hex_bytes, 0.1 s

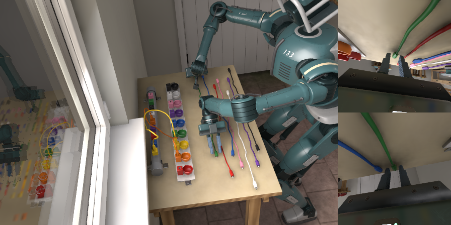R 8 1161 1572, -8 70 71, -99 1 -11, 24. L 66 1161 1016, 8 70 -70, 99 1 12, 24. Base. Camera 1182, -8 67 74, 99 11 0

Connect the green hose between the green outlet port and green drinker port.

80D80080F800800800C908107FD80C800800800C93800800800
